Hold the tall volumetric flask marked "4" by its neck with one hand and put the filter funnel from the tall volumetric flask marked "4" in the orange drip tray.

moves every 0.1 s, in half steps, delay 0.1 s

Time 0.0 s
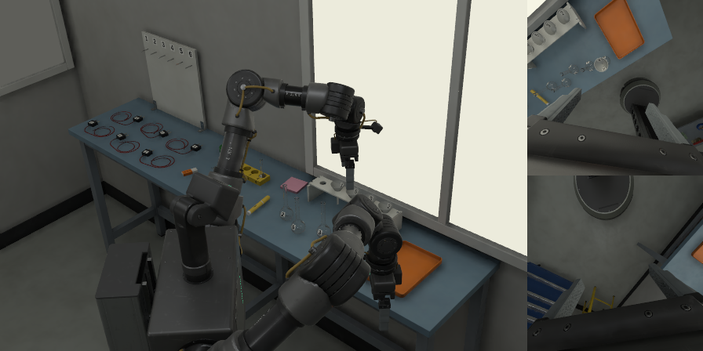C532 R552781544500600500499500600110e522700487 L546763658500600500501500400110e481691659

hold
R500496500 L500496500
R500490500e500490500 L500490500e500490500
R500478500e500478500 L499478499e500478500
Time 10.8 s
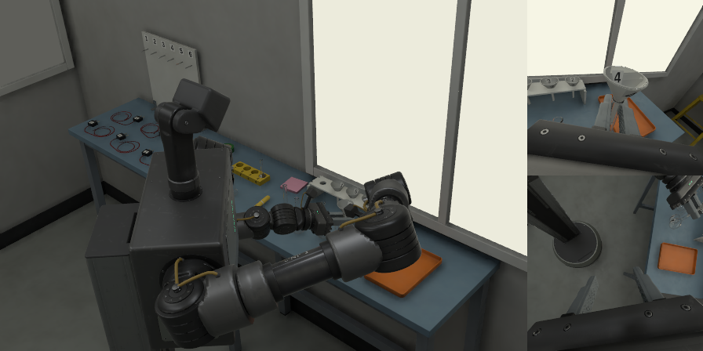C532 R545772575472590532540481590061e547691493 L550809670595523523524500403013e422795641

R495540524524522524500 L494496446500516500500
R497542527523524525500 L498498445500520500500
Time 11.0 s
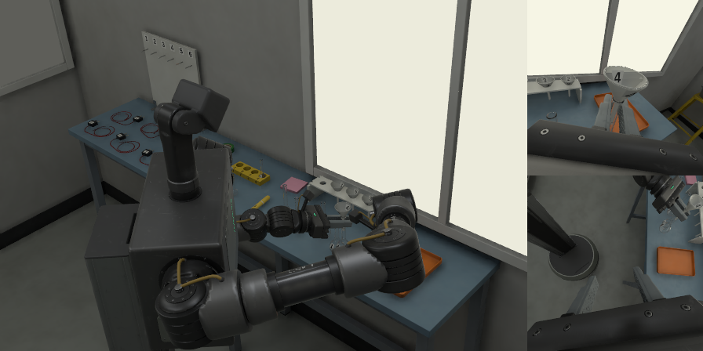C532 R545777577467583544551476583061e550704487 L548808663596522519520500402013e419794639

R497542527523522525500 L498498442500522500500
R496542525524522524500 L500498438500522500500
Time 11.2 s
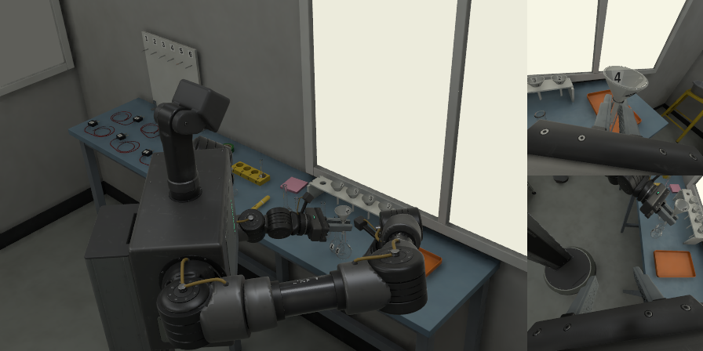C532 R544781579464578551557475578061e551708485 L548808659596522514515500401013e418794640

R496542522524522524500 L500496435500520500500
R496542522524522524500 L501498434500518500500
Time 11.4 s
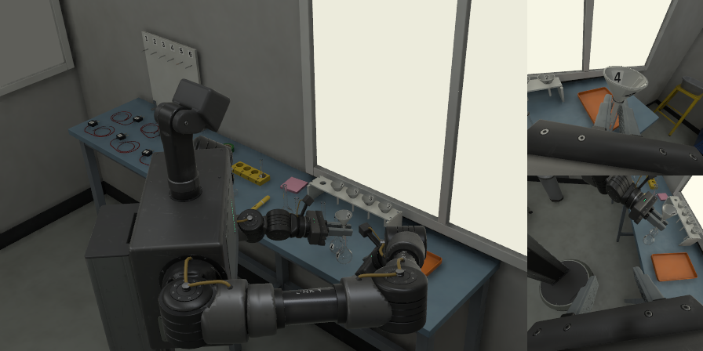C532 R544785582462571560565474571061e551718482 L548808653597522507507500400013e417793641

R500542524524524524500 L501498434500518500500
R500544524523524525500 L501498434500518500500
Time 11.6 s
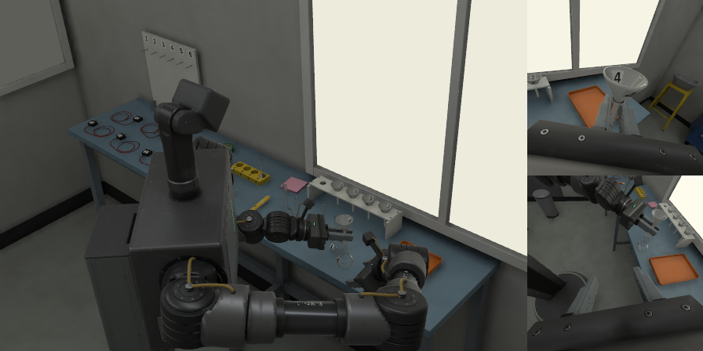C532 R544789585461562568572474564061e550727479 L548807646598522501501500400013e417793641

R500544524523522525500 L501496436500518500500
R499544523524522524500 L500498435500518500500
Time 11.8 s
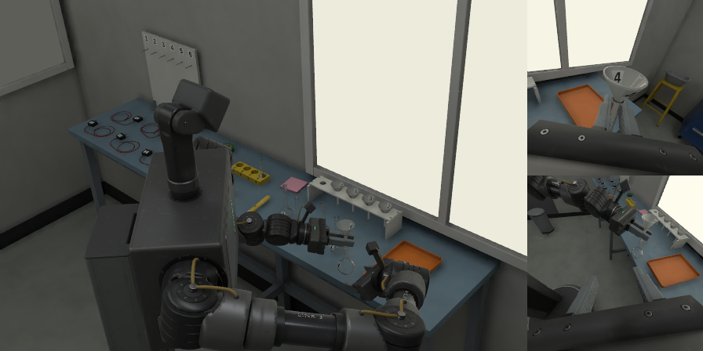C532 R544794587462553576580476556061e548737477 L548807640597522495495500400013e417793641

R501544521524522524500 L500496435500518500500
R501542521524524524500 L500498435500518500500
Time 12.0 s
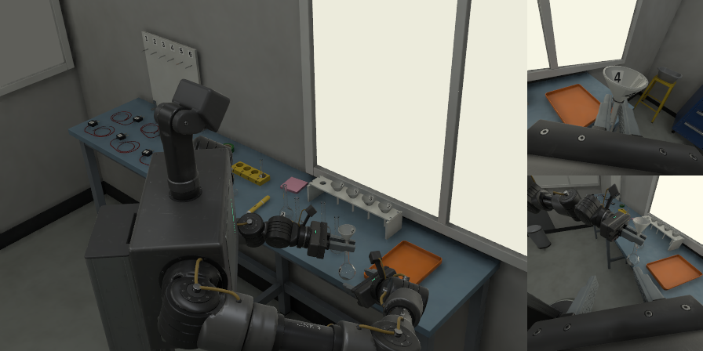C532 R544798590464543583585479548061e545747476 L548807633597522489489500401013e418793641

R502542520524522524500 L501498439500518500500
R502544520523522525500 L500498443500518500500
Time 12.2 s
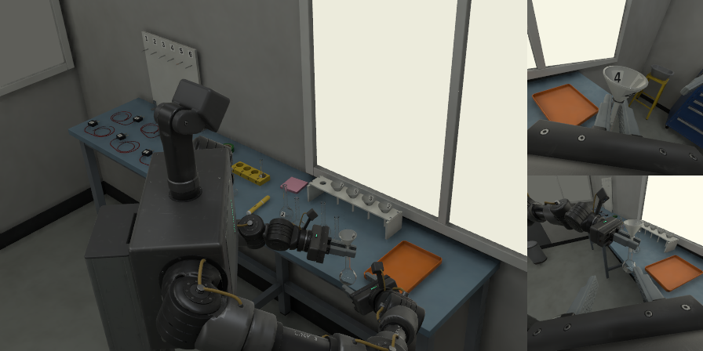C532 R544803592469531590591484537061e538760475 L548807625596522481481500402013e419794641

R503542521522522524500 L499498452500514500500
R502540520520522522500 L499498457500512500500
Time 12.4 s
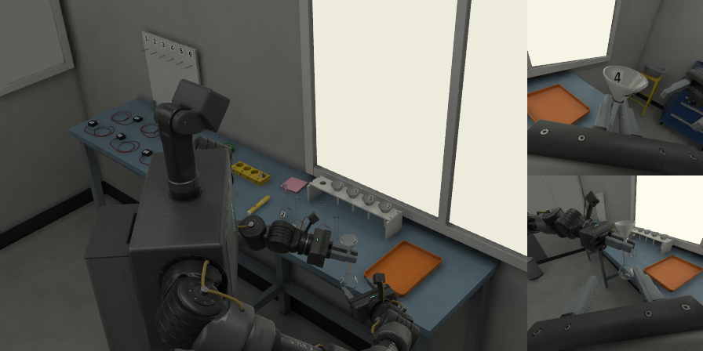C532 R545807594472523593594488531061e536764476 L548806621595522477476500403013e420794642

R501534516519518518500 L500498465500510500500
R501524510515514513500 L498498472500508500500
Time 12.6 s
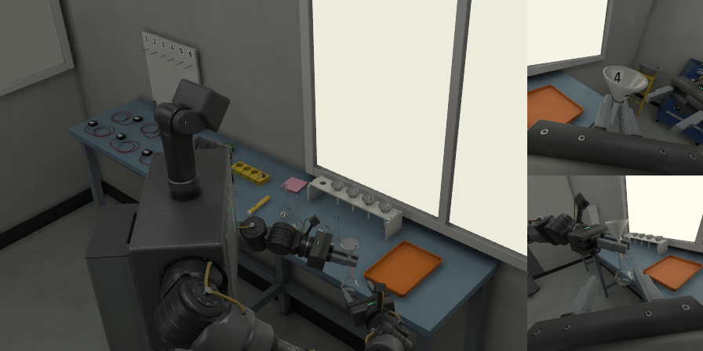C532 R545811596477514596597494524061e530772477 L548806617594522473473500404013e420794642

R501516507509510510500 L499498479500506500500
R501510504505506506500 L501500486
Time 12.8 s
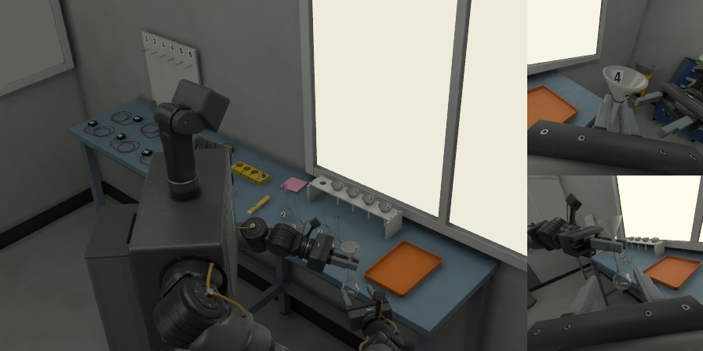C532 R545814597482508598598497519061e526776479 L548806613593522471470500405013e421794642

R500506503503504503500 L502500493500502500500
L500500497
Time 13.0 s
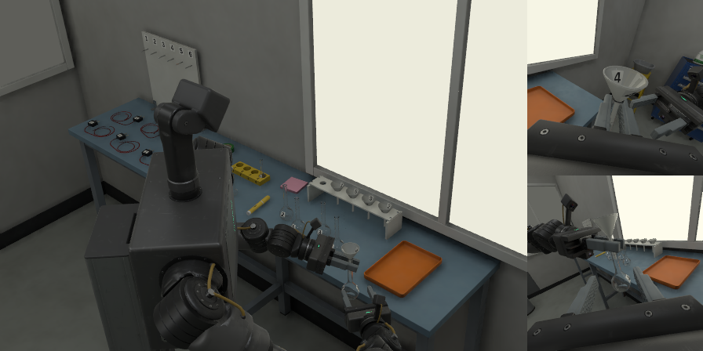C532 R545815597484505599599500516061e525778480 L548806612592522469468500405013e421795642

R500500500
hold
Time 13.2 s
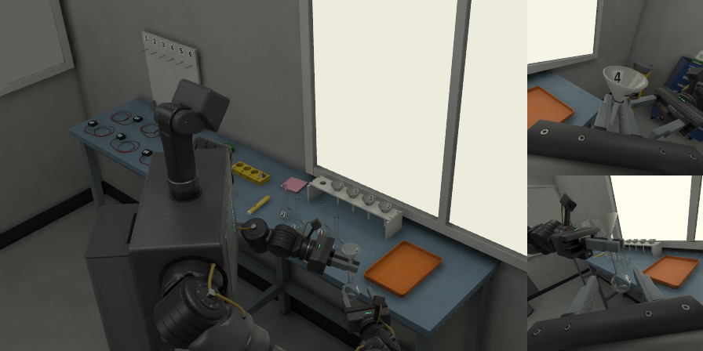C532 R545815598485505599599500515061e524779480 L548806612592522469468500405013e422795642

hold
R496500520500500500485
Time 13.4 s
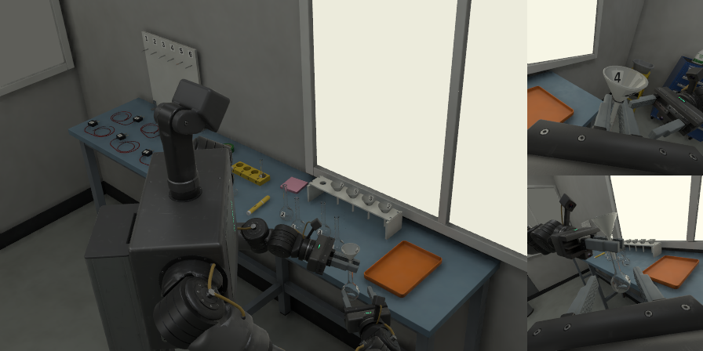C532 R545815598485505599599500515061e524779480 L548806611592522469468500405013e422795642

R494500541
R492502556
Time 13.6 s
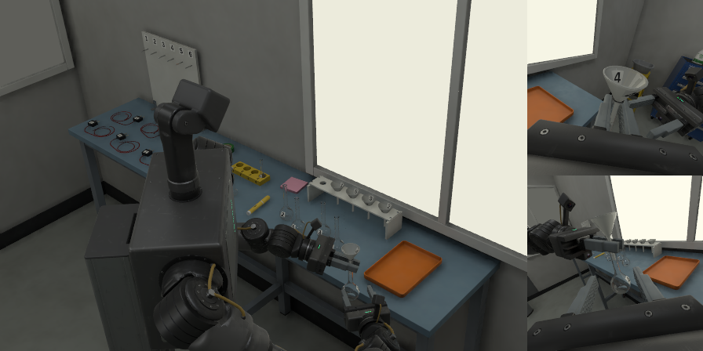C532 R545815600485505599599500515061e524779481 L548806611592522469468500405013e422795642

R492502562
R490502563
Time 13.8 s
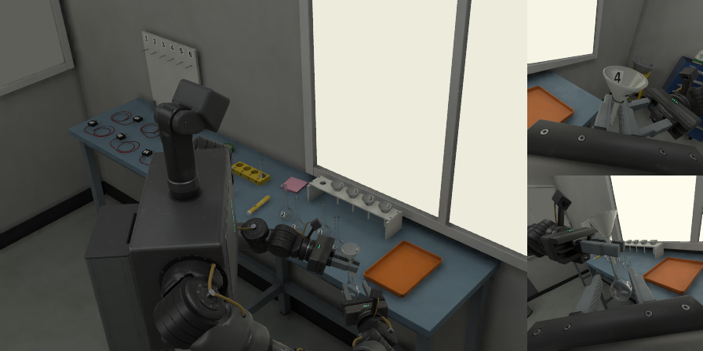C532 R544815606485505599599500515046e524779486 L548806611592522469468500405013e422795642

R492502559
R492502548
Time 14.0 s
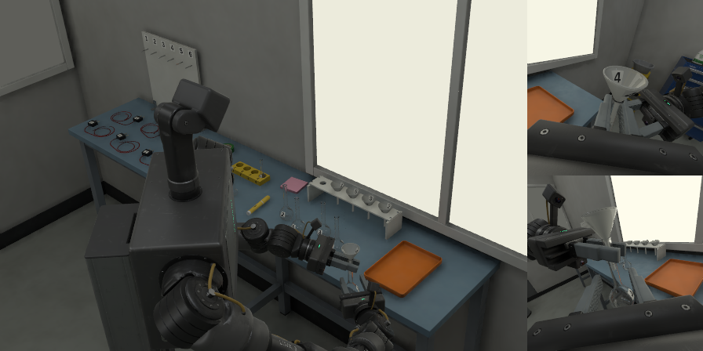C532 R543815612485505599599500515046e523779493 L548806612592522469468500405013e422795642

R494500535
R496500520
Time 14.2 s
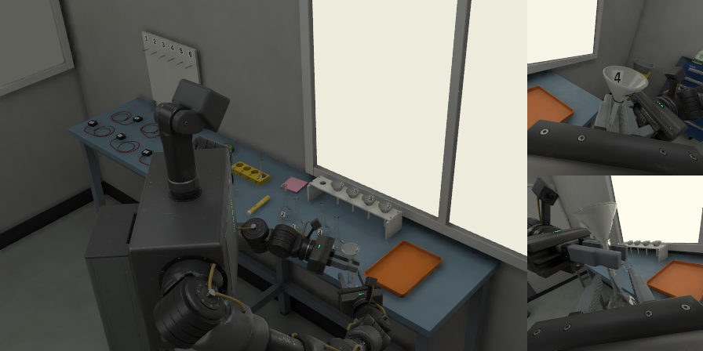C532 R543816617485505599599500515046e522778499 L548806612592522469468500405013e422795642

hold
R500500500
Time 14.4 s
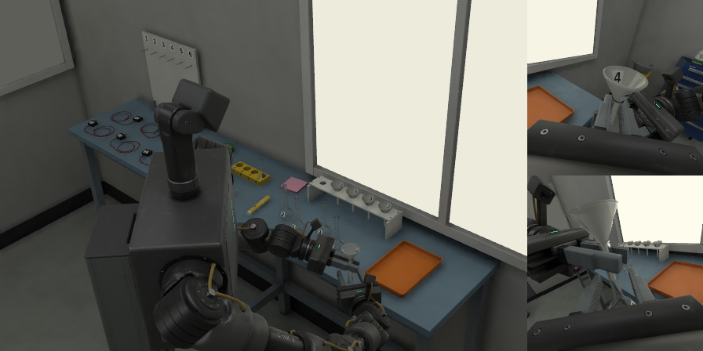C532 R542816619485505599599500515046e521778502 L548806612592522469468500405013e422795642

hold
hold
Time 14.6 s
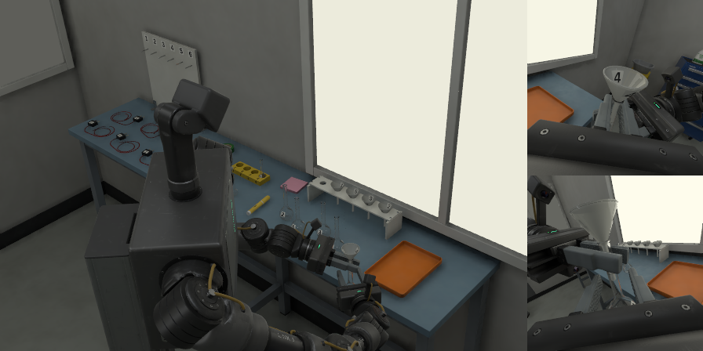C532 R542816619485505599599500515046e521778502 L548806611592522469468500405013e422795642

R500500500500500500464
hold
hold
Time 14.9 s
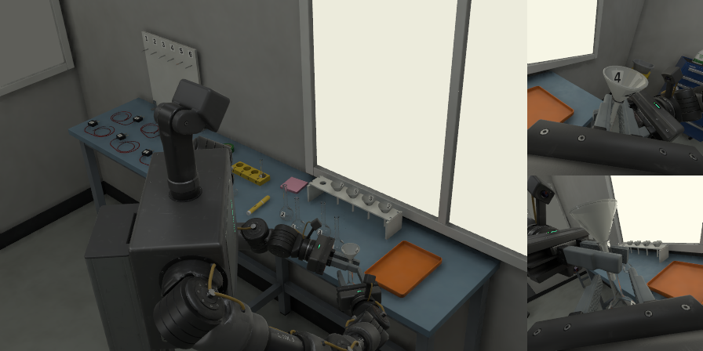C532 R542816619485505599599500515042e521778502 L548806612592522469468500405013e422795642

hold
hold
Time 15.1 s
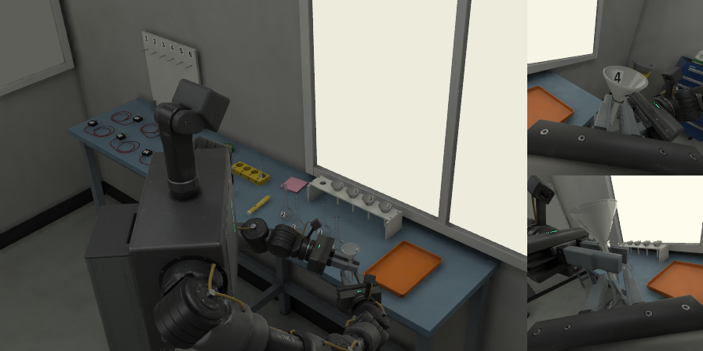C532 R542816619485505599599500515020e521778502 L548806612592522469468500405013e422795642

hold
hold
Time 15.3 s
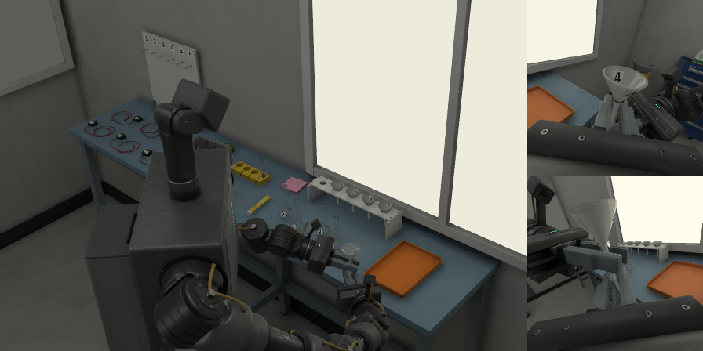C532 R542816619485505599599500515014e521778502 L548806612592522469468500405013e422795642

R500500500500500500495
hold
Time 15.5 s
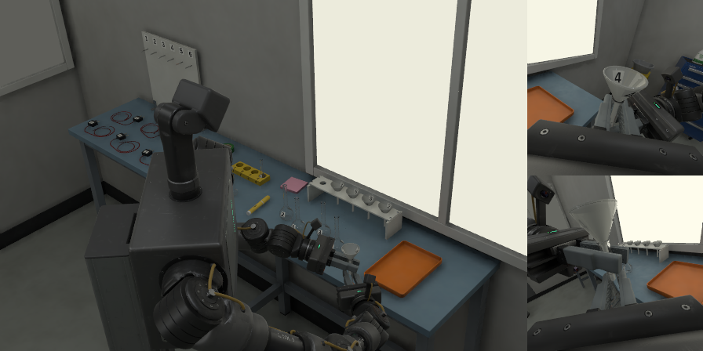C532 R542816619485505599599500515013e521778502 L548806612592522469468500405013e422795642

hold
hold
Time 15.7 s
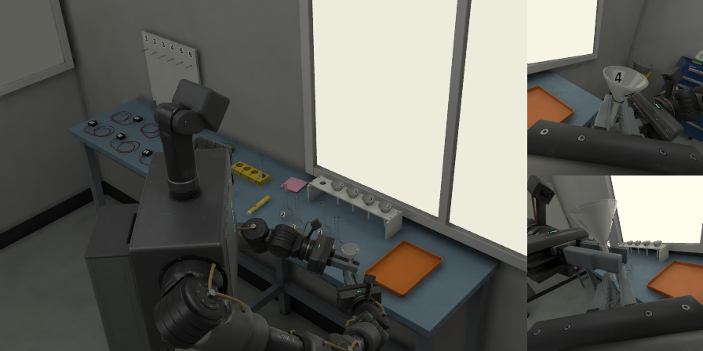C532 R542816619485505599599500515013e521778502 L548806612592522469468500405013e422795642

hold
L500500500500500500540
L500500500500500500540
L500500500500500500540
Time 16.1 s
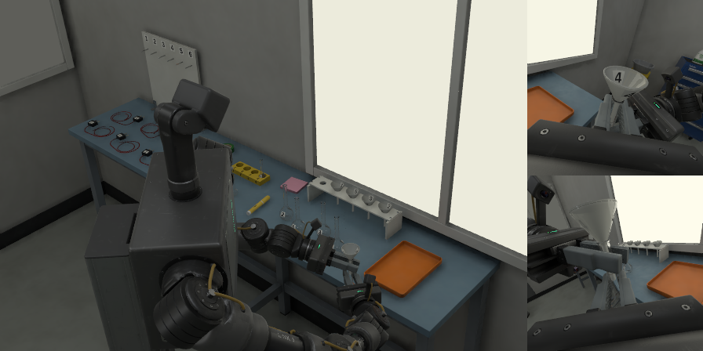C532 R542816619485505599599500515013e521778502 L548806612592522469468500405024e422795642

L499500499500500500540
L499500499500500500528
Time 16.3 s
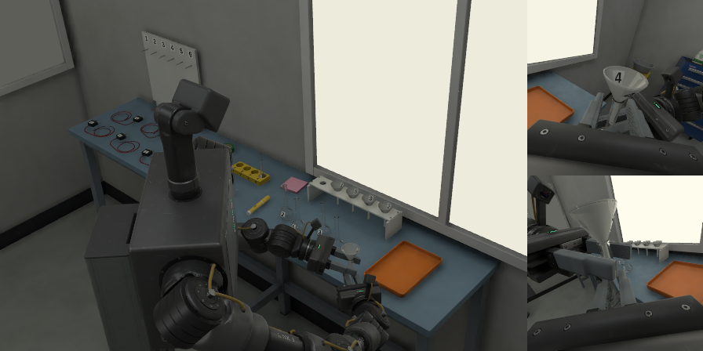C532 R542816619485505599599500515013e521778502 L548806612592522469468500405046e422795642

hold
hold
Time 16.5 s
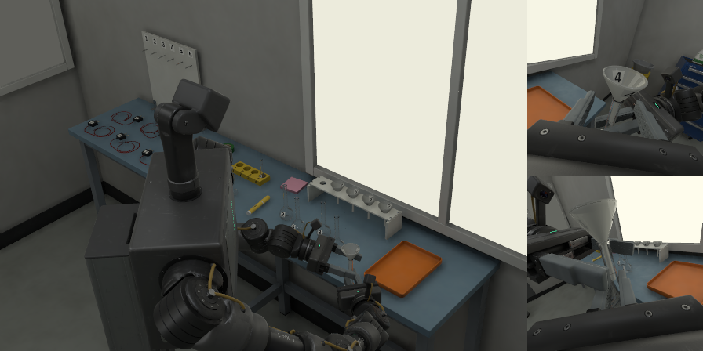C532 R542816619485505599599500515013e521778502 L548806611592522469468500405074e422795641

hold
L499488501499498496500
L497470503498494489500
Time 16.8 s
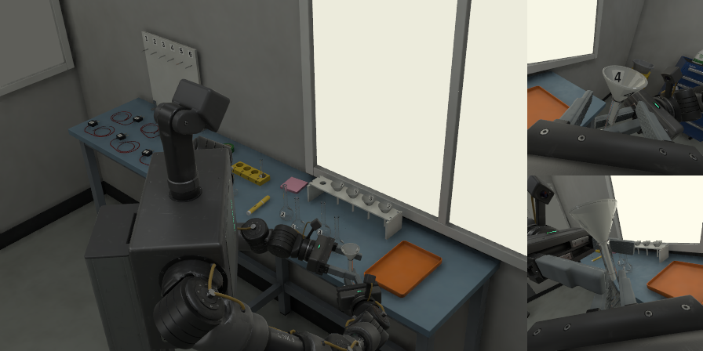C532 R542816619485505599599500515013e521778502 L548806611592522469468500405074e422795641

L497454503496490484500
L496442501495486480500
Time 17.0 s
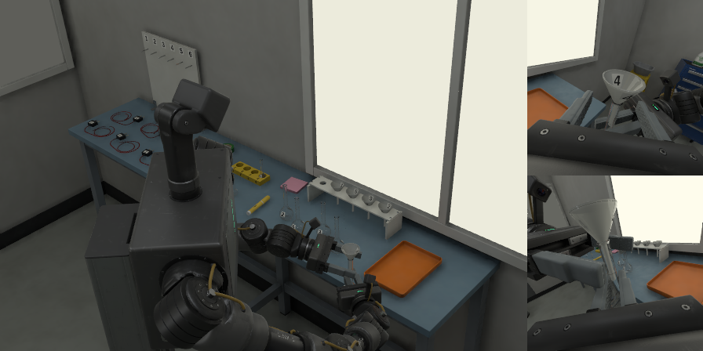C532 R542816619485505599599500515013e521778502 L548804612594519470470500405074e420795640

L496444501495486480500
L496454501495490483500
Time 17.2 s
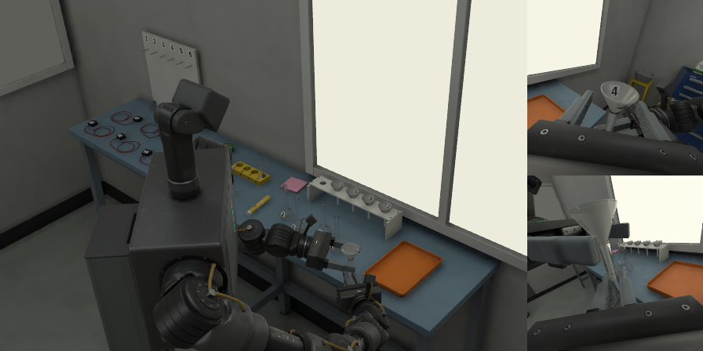C532 R542816619485505599599500515013e521778502 L548798612596513474474501403074e419795636

L497470503496494490500
hold
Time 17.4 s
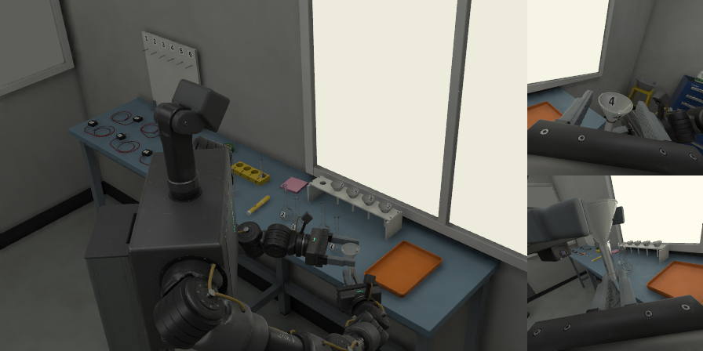C532 R542816618485505599599500515013e521778502 L547793612597505478478500402074e417796631

hold
hold
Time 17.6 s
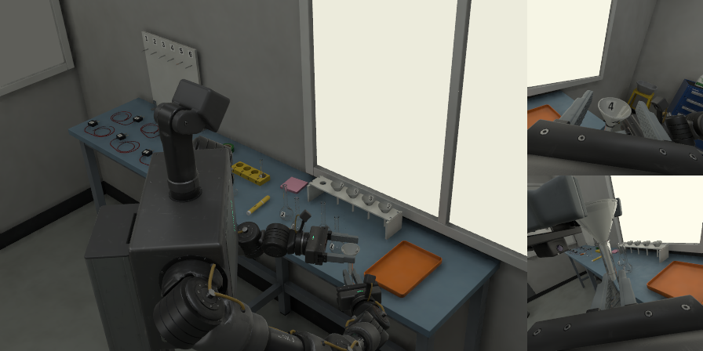C532 R542816619485505599599500515013e521778502 L547791612598504479479500402074e417796631

hold
hold
hold
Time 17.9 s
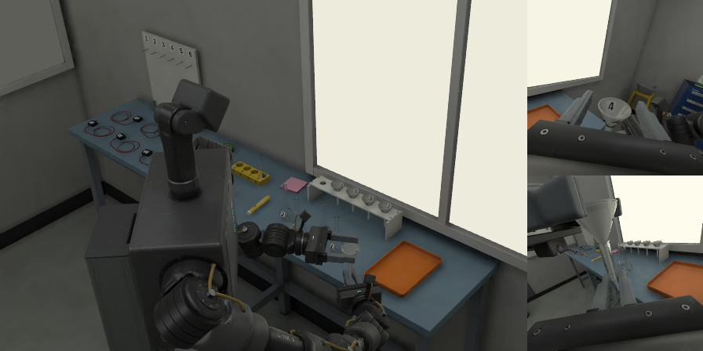C532 R542816619485505599599500515013e521778502 L547792612598504479479500402074e417796631

L500500497
hold
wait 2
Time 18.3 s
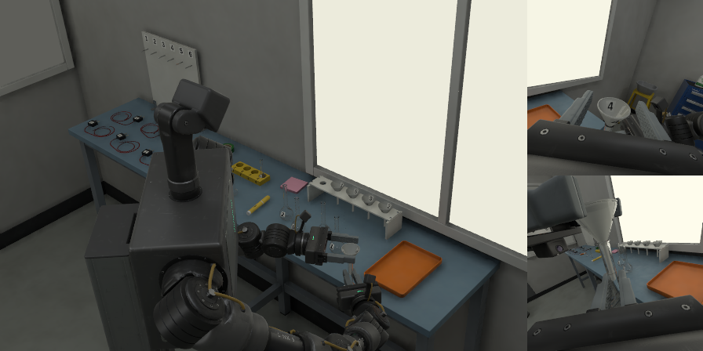C532 R542816619485505599599500515013e521778502 L547792612598504479479500402074e417796631

L500498500501500499470
hold
L500500500
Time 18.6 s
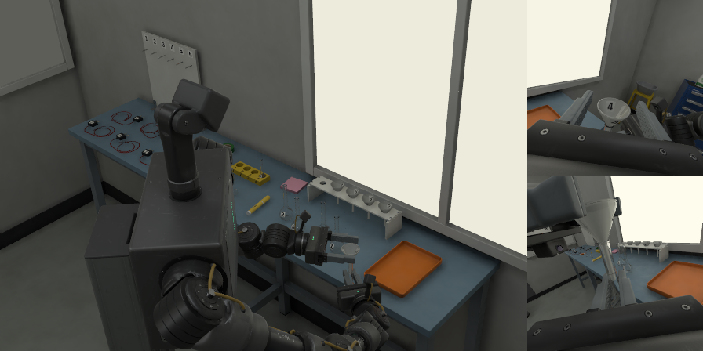C532 R542816619485505599599500515013e521778502 L547791612598504479479500402070e417796631

hold
hold
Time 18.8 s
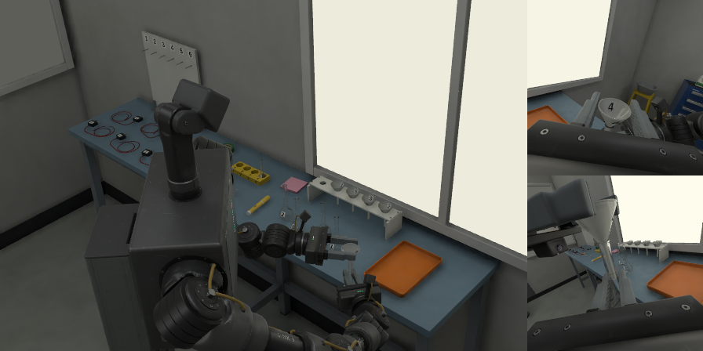C532 R542816619485505599599500515013e521778502 L547791612598504479479500402049e417796631

hold
L500500500500500500495
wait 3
L499476499
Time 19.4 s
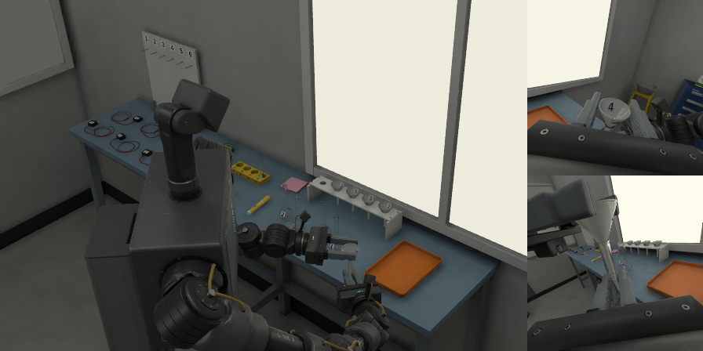C532 R542816619485505599599500515013e521778502 L547791612598504479479500402048e417796631

L499452499
L500432500
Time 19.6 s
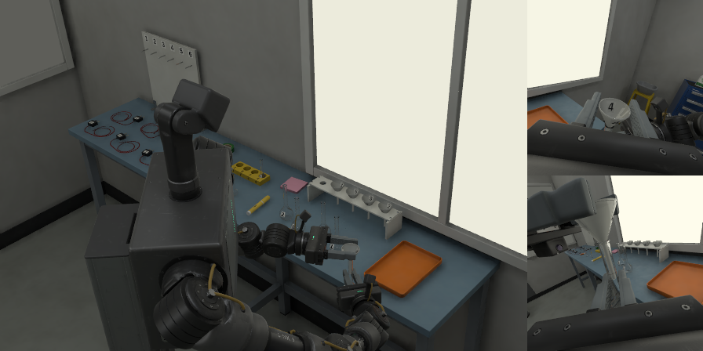C532 R542816619485505599599500515013e521778502 L547789612598504479479500402048e417796632

L501426501
L507432505498498504500
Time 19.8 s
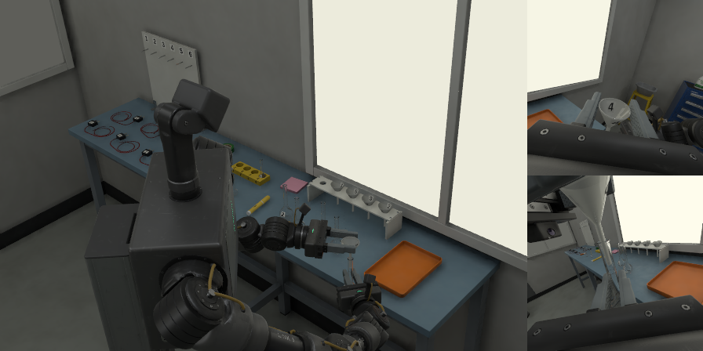C532 R542816619485505599599500515013e521778502 L547784612598504479479501402048e418796633

L514450512497494508500
L524488524498490518500
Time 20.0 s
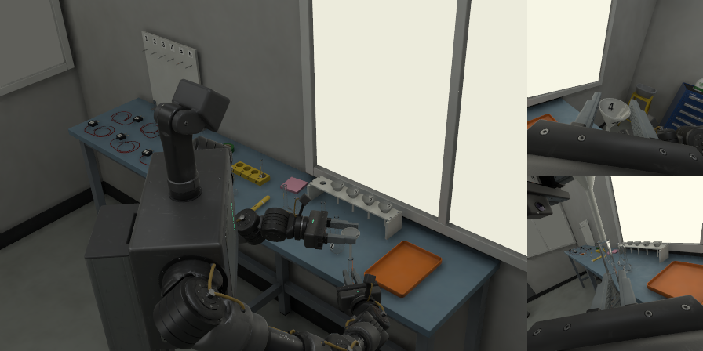C532 R542816619485505599599500515013e521778502 L548775613598506480480499402048e423796638

L535528535497484527500
L541556541497482532500
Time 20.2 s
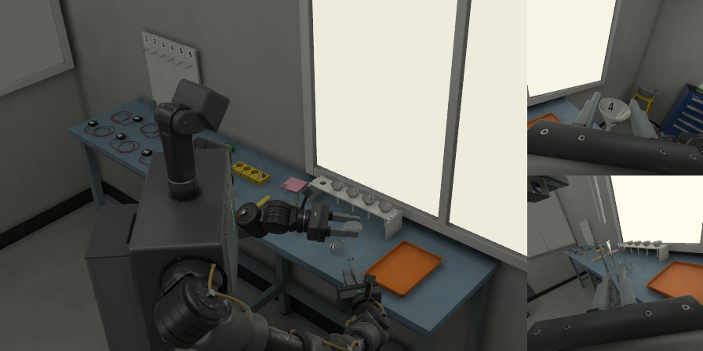C532 R542816619485505599599500515013e521778502 L550774615598510483483498402048e426797640

L542564543497482535500
L543566544497482535500
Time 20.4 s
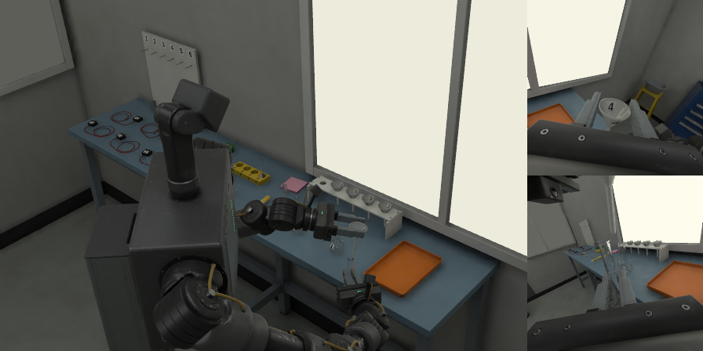C532 R542816619485505599599500515013e521778502 L554779619597520488489495401048e431798642

L543566544496480537500
L542566543496480537500
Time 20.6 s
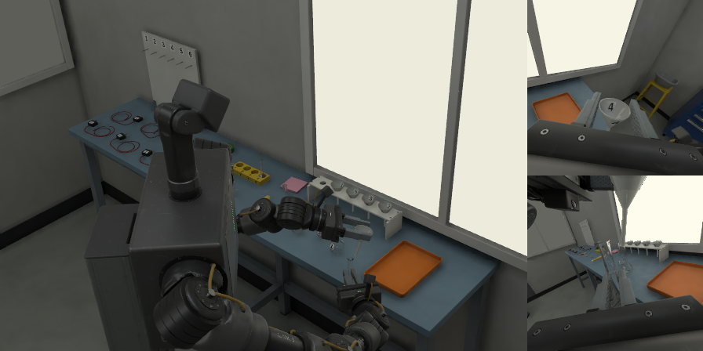C532 R542816619485505599599500515013e521778502 L560788624594535496498493400048e441798648

L539564543497482535500e582476563
L538562541497482535500e592462576
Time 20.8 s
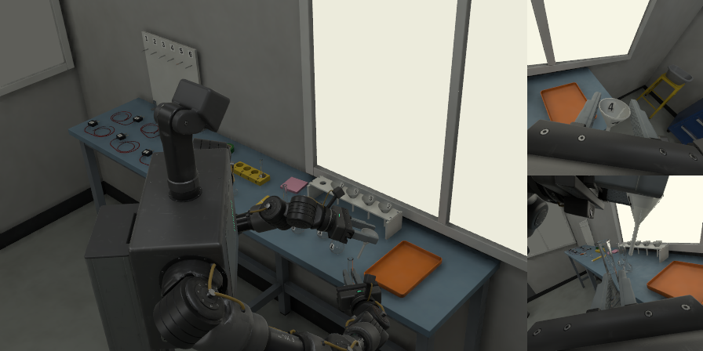C532 R542816619485505599599500515013e521778502 L563793628590543500504492400048e445797650

L535560541496482537500e606450579
L534558542496480537500e618448563
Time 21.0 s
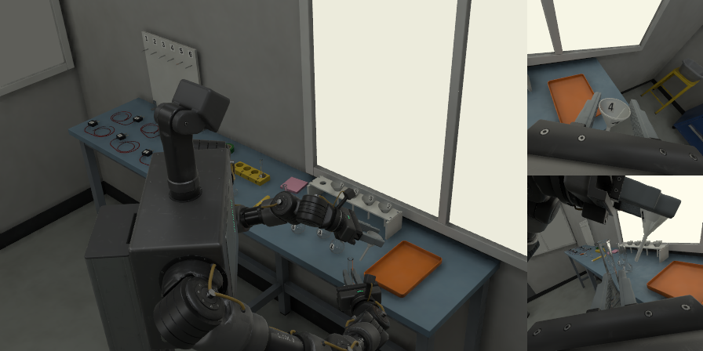C532 R542816619485505599599500515013e521778502 L567799632584554505511492401048e453794657

L532558547497480535500
L533558548497484530500
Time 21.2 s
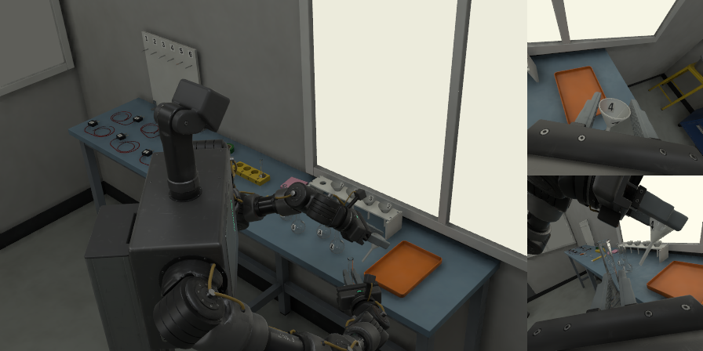C532 R542816619485505599599500515013e521777502 L571806637575566511521493402048e470787664

L536558548496488525500
L540560550496490522500
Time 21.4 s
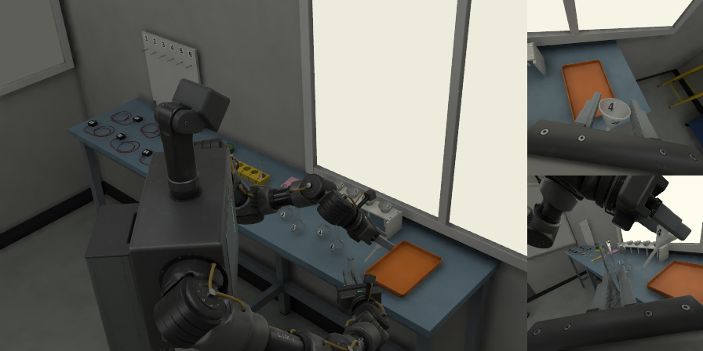C532 R542816619485505599599500515013e521778502 L575812642567573514526494404048e477786664

L543558556498490518500
L544558560499490517500
